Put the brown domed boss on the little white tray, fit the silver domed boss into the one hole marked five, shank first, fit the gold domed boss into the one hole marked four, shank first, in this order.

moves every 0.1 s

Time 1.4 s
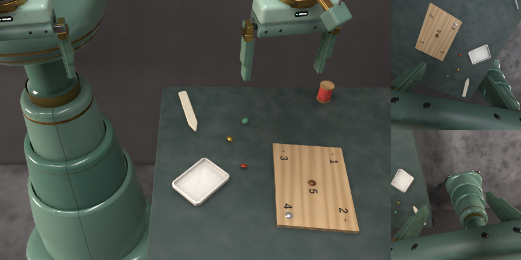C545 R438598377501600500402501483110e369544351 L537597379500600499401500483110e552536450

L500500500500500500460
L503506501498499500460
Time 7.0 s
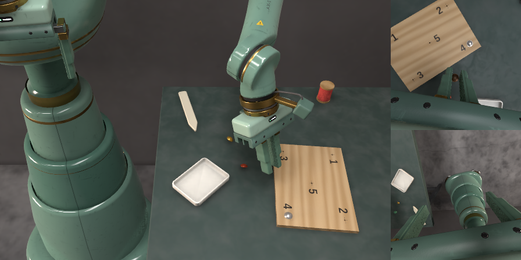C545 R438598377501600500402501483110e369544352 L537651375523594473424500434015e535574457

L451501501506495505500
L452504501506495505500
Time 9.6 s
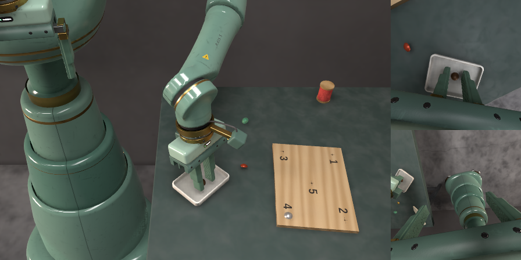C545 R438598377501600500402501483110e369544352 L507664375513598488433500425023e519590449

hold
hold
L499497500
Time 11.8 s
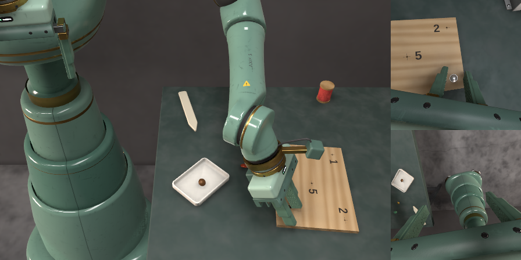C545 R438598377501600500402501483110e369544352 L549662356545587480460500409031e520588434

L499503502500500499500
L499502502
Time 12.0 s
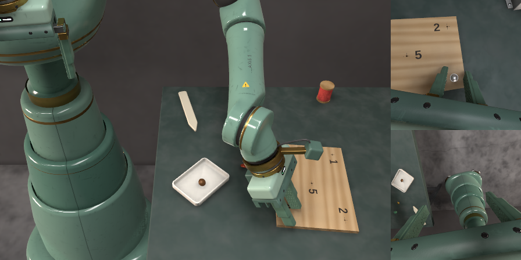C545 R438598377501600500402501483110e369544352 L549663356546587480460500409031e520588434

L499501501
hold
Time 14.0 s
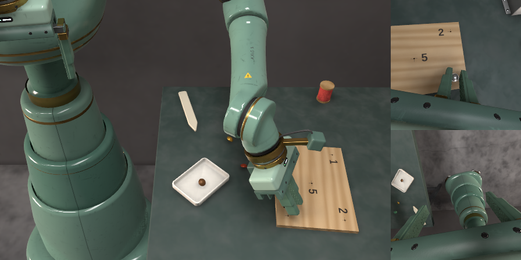C545 R437598377501600500402501483110e369544352 L550658359546586480459500409014e522587438

L525490530e522484526
L526497532e521482525
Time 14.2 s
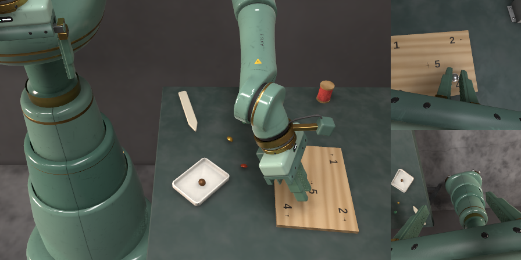C545 R437598377501600500402501483110e369544352 L556656365546586480459500409014e527583444

L524503530
L518508522
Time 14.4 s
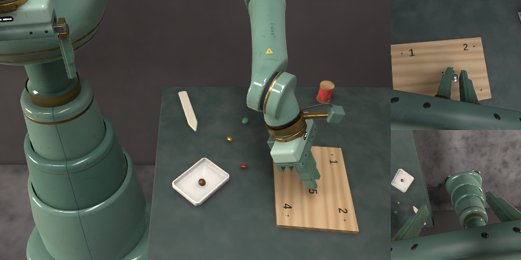C545 R438598377501600500402501483110e369544352 L561656372546586479459500409014e531580449

L511510514
L505506507
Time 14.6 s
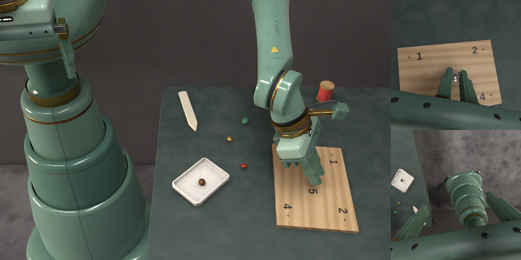C545 R438598377501600500402501483110e369544352 L564659375546586480459500409014e531579451

L501502502
hold
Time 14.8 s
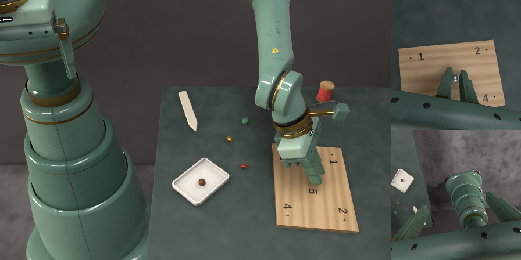C545 R438598377501600500402501483110e369544352 L564659376546586480459500409014e531579451

hold
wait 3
L499501500
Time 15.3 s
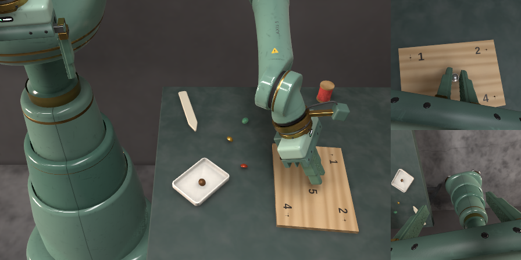C545 R438598377501600500402501483110e369544352 L564659376546586480459500409014e531579451

L499504501
L499505501
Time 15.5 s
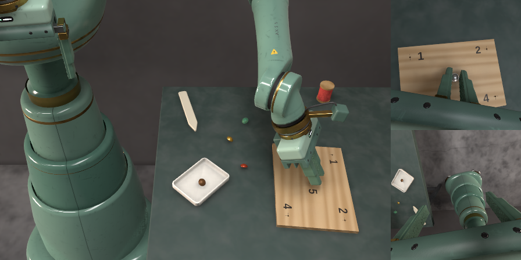C545 R438598377501600500402501483110e369544352 L564660376546586480459500409014e531580451

L498504500
L499503500
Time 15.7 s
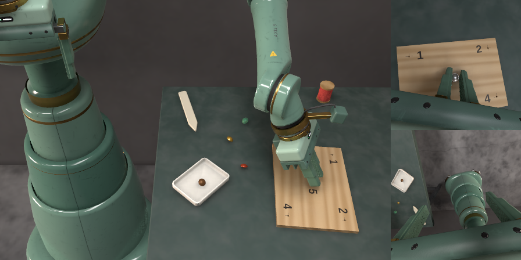C545 R438598377501600500402501483110e369544352 L564661376546586480459500409014e530580451

L500502500501499500500
hold
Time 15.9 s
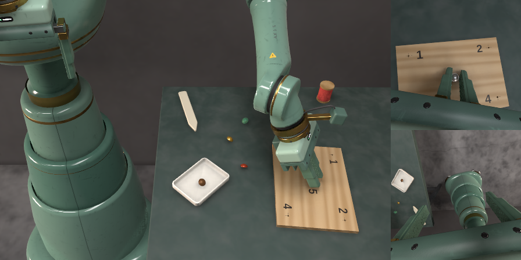C545 R438598377501600500402501483110e369544352 L564662376546586480460501408014e530581450

L499501501500500500500
L500501501
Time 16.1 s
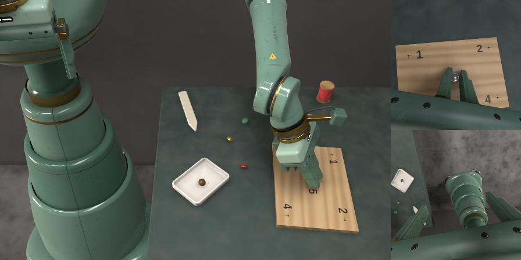C545 R438598377501600500402501483110e369544352 L564662376546586481460501408014e530581450

L501500500
hold
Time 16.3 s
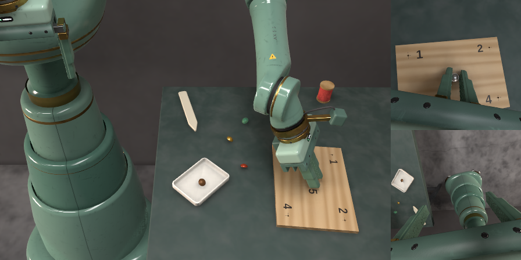C545 R438598377501600500402501483110e369544352 L564662376546586480460501408014e530581450

L500500501
L499500501
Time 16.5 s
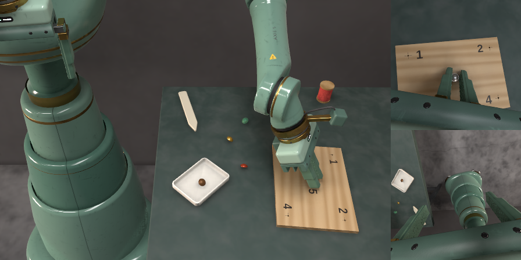C545 R438598377501600500402501483110e369544352 L564662376546586481460501408014e530581450

hold
hold
L500500499
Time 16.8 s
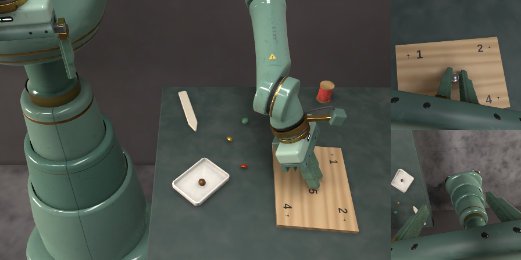C545 R438598377501600500402501483110e369544352 L564662376546586480460501408014e530581450

hold
L500500500
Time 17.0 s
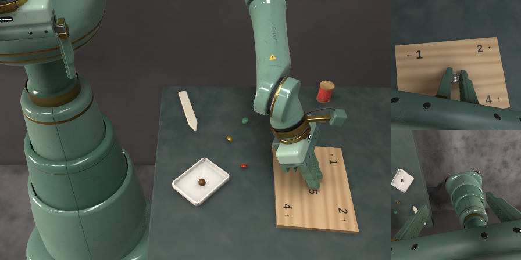C545 R438598377501600500402501483110e369544352 L564662376546586481460501408014e530581450

L500501501
L500502501
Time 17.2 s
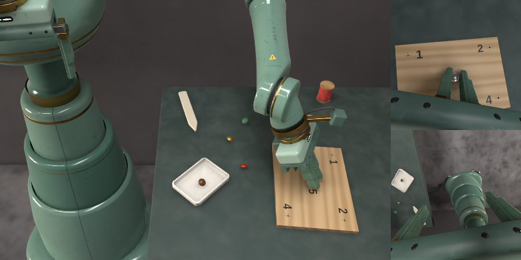C545 R438598377501600500402501483110e369544352 L564663376546586480460501408014e530581450

hold
L500500500
hold
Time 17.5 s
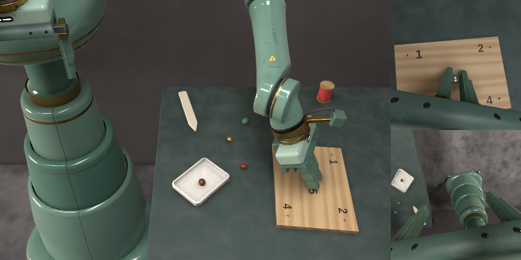C545 R438598377501600500402501483110e369544352 L564663376546586481460501408014e529581450

hold
L499499500500500500510
L499500500500500500508
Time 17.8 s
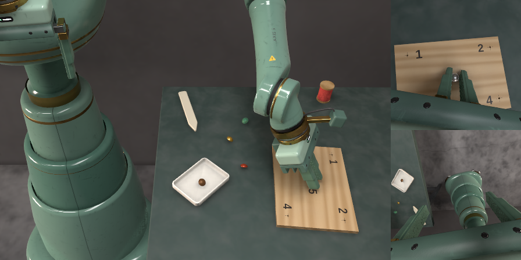C545 R438598377501600500402501483110e369544352 L564663376546586481460501408014e529581450

L500500500
hold
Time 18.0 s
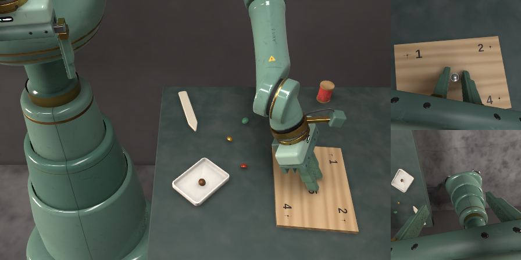C545 R438598377501600500402501483110e369544352 L564663376546586481460501408022e529581449

hold
hold
L500496501
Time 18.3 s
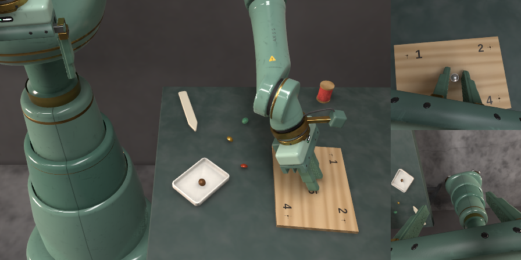C545 R438598377501600500402501483110e369544352 L564663376546586481460501408022e529581449

L499492501500500501508
L496486504501497503500
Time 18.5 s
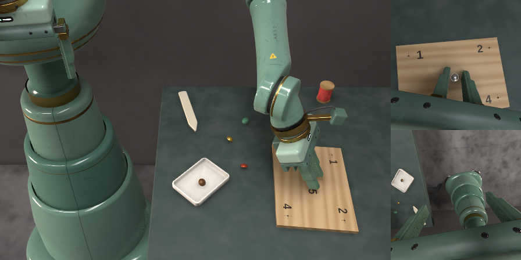C545 R438598377501600500402501483110e369544352 L564661376546587481460501408030e530580450

L490481508502494505500
L481481516503491508500
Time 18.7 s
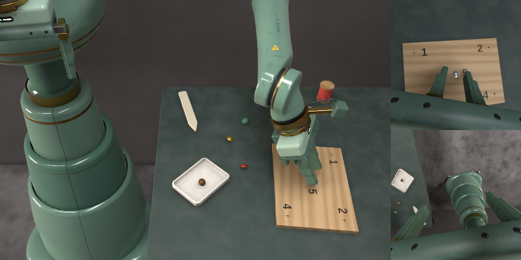C545 R438598377501600500402501483110e369544352 L562657377544589484464500407030e532579452

L472486524504488510500
L467492528504487511500
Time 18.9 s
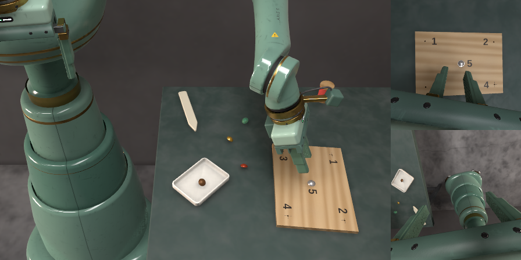C545 R438598377501600500402501483110e369544352 L556654382538592489472500404030e532578456

L466496529503486512500e501495517
L466500530502486512500
